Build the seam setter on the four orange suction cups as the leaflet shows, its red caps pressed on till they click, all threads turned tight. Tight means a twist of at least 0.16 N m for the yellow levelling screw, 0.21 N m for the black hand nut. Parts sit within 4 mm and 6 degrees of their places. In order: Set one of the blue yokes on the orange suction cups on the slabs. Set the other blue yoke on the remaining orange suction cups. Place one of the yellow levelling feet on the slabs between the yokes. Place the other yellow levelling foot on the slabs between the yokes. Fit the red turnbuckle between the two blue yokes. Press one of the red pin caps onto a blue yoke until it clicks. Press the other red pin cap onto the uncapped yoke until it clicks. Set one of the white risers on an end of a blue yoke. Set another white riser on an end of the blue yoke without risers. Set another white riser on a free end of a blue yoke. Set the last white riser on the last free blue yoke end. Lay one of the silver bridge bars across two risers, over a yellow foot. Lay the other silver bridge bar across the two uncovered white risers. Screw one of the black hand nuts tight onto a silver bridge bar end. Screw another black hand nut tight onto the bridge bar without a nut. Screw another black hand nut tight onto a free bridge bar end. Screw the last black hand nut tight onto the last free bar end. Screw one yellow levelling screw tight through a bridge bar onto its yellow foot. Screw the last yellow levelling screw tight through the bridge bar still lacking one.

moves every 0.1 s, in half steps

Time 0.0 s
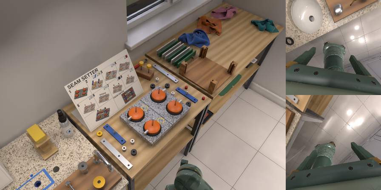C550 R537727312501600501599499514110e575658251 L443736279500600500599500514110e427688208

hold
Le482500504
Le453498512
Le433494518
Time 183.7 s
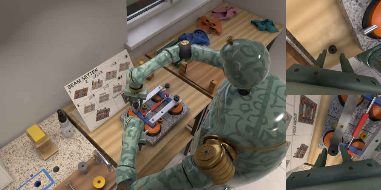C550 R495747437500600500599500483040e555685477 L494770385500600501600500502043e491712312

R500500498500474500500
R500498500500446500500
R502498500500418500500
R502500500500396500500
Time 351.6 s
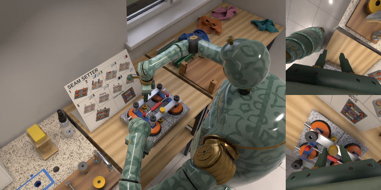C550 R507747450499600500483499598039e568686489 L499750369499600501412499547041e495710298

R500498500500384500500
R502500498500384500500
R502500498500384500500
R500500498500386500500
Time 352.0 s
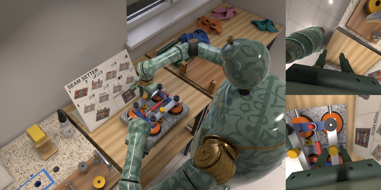C550 R507747450500600500413500550039e569691488 L499750369499600501412499547041e495710298

R500498500500384502500
R500498500500384502500
R502500500502384500500
R502500500502384500500e503526492
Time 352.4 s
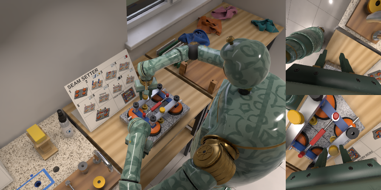C550 R507747450500600501406500465039e569695487 L499750369499600501412499547041e495710298

R500500500500384500500
R500500500500384500500
R500498500500384500500
R502498498500384500500
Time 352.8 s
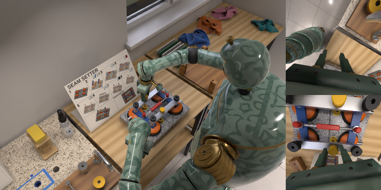C550 R507747450500600501467501406039e570700485 L499750369499600501412499547041e494710298

R502500498500384500500
R500500500500396500500e505526489
R500498500500418500500
R502500498500446500477
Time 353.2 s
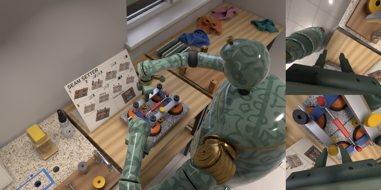C550 R507747450500600501536501407038e570704483 L499750369499600501412499547041e494710298

R502500498500476500500
hold
hold
R502500498498514500500
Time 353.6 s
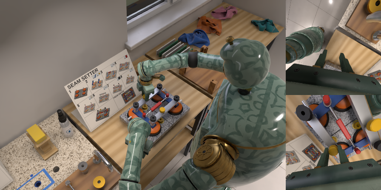C550 R507747450500600501540501408028e570705483 L499750369499600501412499547041e494710298

R502500500498540500500
R502500500500570500500
R502500500500596500500
R502500500500612500500
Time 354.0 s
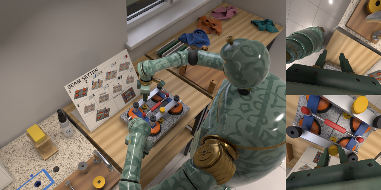C550 R507747450500600501483501402028e570702485 L499750369499600501412499547041e494710298

R502500500500616500500e501484508
R502500500500616500500
R502500500500616500500
R502500500500616500500
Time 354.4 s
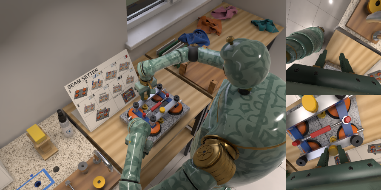C550 R507747450500600500413500451028e570697486 L499750369499600501412499547041e495710298

R502500500500616500500
R502500500500616500500
R502500500500616500500e498484504
R502500500500616500500
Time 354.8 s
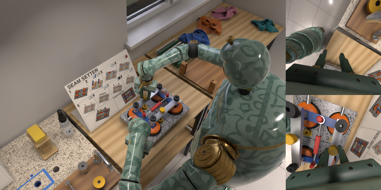C550 R507747450499600500406499535028e569693488 L499750369499600501412499547041e495710298

R502500500500616500500
R502500500500614500500
R502500500500616500500
R502500500500616500500
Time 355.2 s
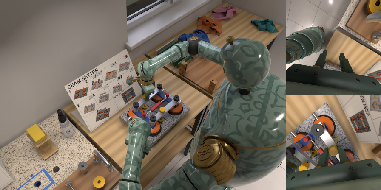C550 R507747450499600500467499594028e569688489 L499750369499600501412499547041e495710298

R502500500500616500500
R502500500500616500500
R502500500500616500500
R502500500500616500500e496484500
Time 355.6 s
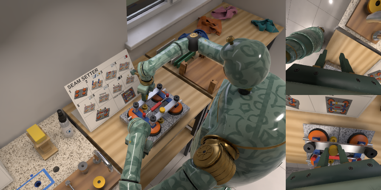C550 R507747450499600501551500586028e568683489 L499750369499600501412499547041e495710298

R502500500500616500500
R502500500500616500500
R500500500500616500500
R500500500500604500500
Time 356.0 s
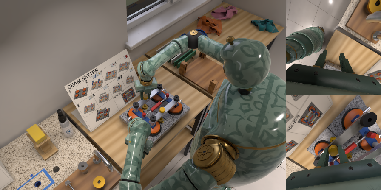C550 R507747450499600501599501517028e567678489 L499750369499600501412499547041e495710298

R500500500500584500500
R500500500500554500500
R502500500500524500500
hold
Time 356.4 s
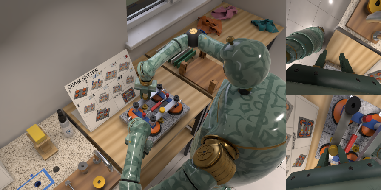C550 R507747450499600501599501483028e566676489 L499750369499600501412499547041e495710298

hold
R500500500500500500510
hold
hold
hold
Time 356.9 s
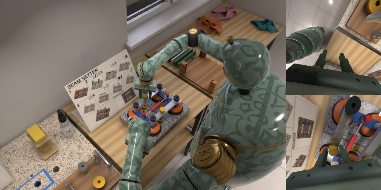C550 R507747450499600501599501483038e566676489 L499750369499600501412499547041e495710298

R502498500500496500500
R502498500500472500500
R500498500500446500500
R500498500500416500500
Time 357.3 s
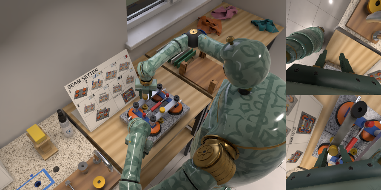C550 R507747450499600501600501504038e566677489 L499750369499600501412499547041e495710298

R502500500500396500500
R502500500500386500500
R500500500500384500500
R500500500500384500500
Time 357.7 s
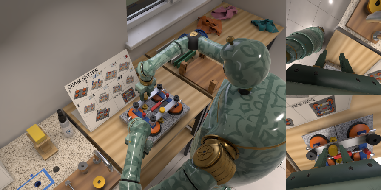C550 R507747450499600501565500576038e567681489 L499750369499600501412499547041e495710298

R502500500500384500500e506530499
R502498498500384500500
R500500498500384500500
R500500498500384500500
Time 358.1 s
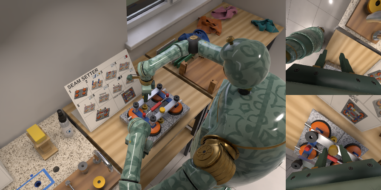C550 R507747450499600500482500598038e568687489 L499750369499600501412499547041e495710298

R502500500500386500500
R500498500502386500500
R500500500502384500500
R500500500500384500500
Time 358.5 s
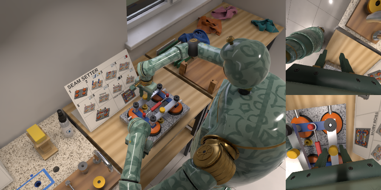C550 R507747450500600501413499550038e569691488 L499750369499600501412499547041e495710298

R502500500500384500500
R502498500500384502500
R502500500500384500500e505528493
R500500500500384500500
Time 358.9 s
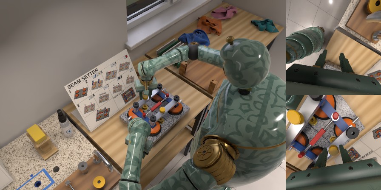C550 R507747450499600501406500465038e570696487 L499750369499600501412499547041e494710298

R500500498500384500500
R500500498500384500500
R502500498500384500500
R502498500500384500500
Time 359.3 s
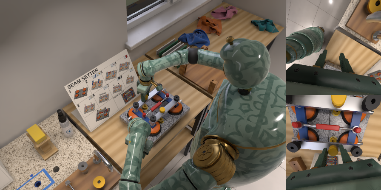C550 R507747450500600501467500406038e570701485 L499750369499600501412499547041e494710298

R500498500500388500500
R500500500500406500500e505524489
R502500500500430502478
R502500500500462502500
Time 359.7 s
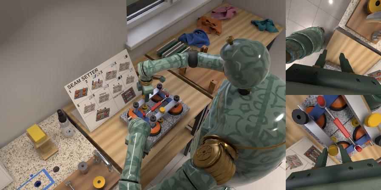C550 R507747450499600501536501407029e571705483 L499750369499600501412499547041e494710298

R500500498500488500500
hold
R500500498500504500500
R502500498500528500500
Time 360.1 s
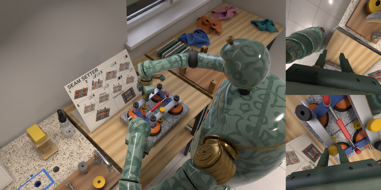C550 R507747450499600501540501408029e571705483 L499750369499600501412499547041e494710298

R502500500500556500500
R502500500500584500500
R500500500500606500500
R500500500500614500500
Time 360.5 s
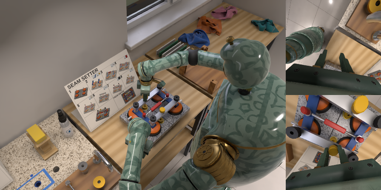C550 R507747450499600501482501402029e570701485 L499750369499600501412499547041e494710298

R500500500500616500500e499484506
R500500500500616500500
R500500500500616500500
R500500500500616500500
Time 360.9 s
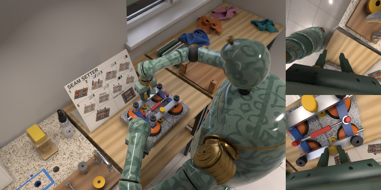C550 R507747450499600501413500450029e570697486 L499750369499600501412499547041e495710298

R502500500500616500500
R502500500500616500500
R502500500500616500500
R502500500500616500500e498486504
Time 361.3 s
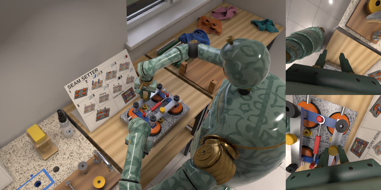C550 R507747450499600501406499535029e569692488 L499750369499600501412499547041e495710298

R502500500500618500500
R502500500500616500500
R502500500500616500500
R502500500500616500500
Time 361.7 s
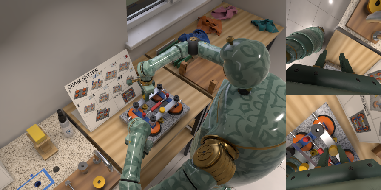C550 R507747450499600501467499594029e568688489 L499750369499600501412499547041e494710298

R502500500500616500500
R502500500500614500500
R502500500500612500500
R502500500500596500500
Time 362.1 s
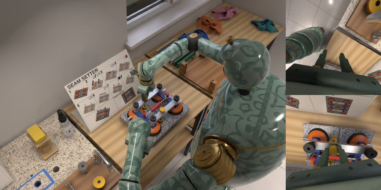C550 R507748450499600501550500587029e567683489 L499750369499600501412499547041e495710298

R502500500500572500500
R500498500500540500500
R500498502500516500500
hold
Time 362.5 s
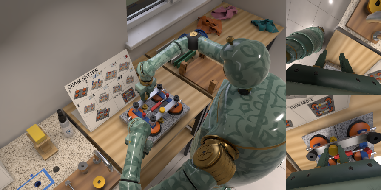C550 R507748450500600500575500566029e567681489 L499750369499600501412499547041e495710298

hold
R500498502500536500500e500500500
R500498502500568500500
R500498502500578500500
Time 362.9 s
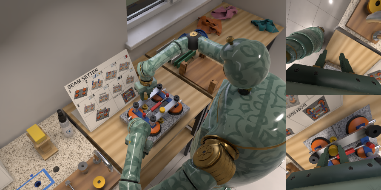C550 R507748450500600500589500546029e567680489 L499750369499600501412499547041e495710298

R502498500500578500500
R502498500500580500500
R500498500500574500500
R500498500500548500500
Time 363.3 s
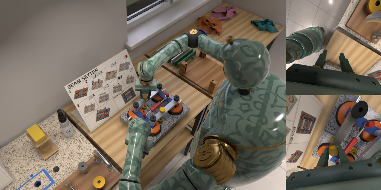C550 R507748450499600500600501492029e566677489 L499750369499600501412499547041e495710298

hold
hold
hold
R500498500500502500511
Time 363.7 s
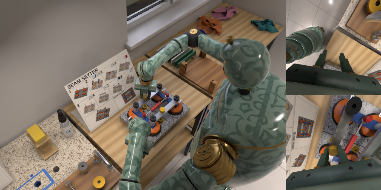C550 R507748450500600500599501484029e566676489 L499750369499600501412499547041e495710298

hold
hold
hold
R502500498
hold
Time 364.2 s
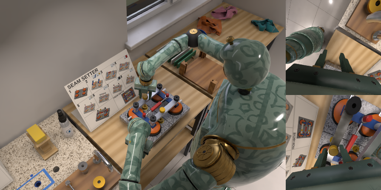C550 R507747450500600500599501484040e566676489 L499750369499600501412499547041e495710298

hold
hold
R502478500
R504454502
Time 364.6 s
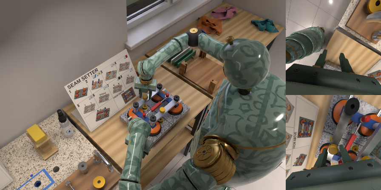C550 R507744450499600500599501484040e566675489 L499750369499600501412499547041e495710298

R513434511500494500500
R528428523500486500500
R548446538500476500500
R563472550500468500500
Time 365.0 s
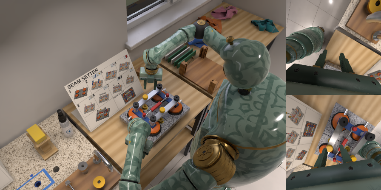C550 R515732456499600500600501497040e573667495 L499750369499600501412499547041e495710298

R567488556500466498500
R567494556500466498500
R567496554500466498500
R569496554500466500500
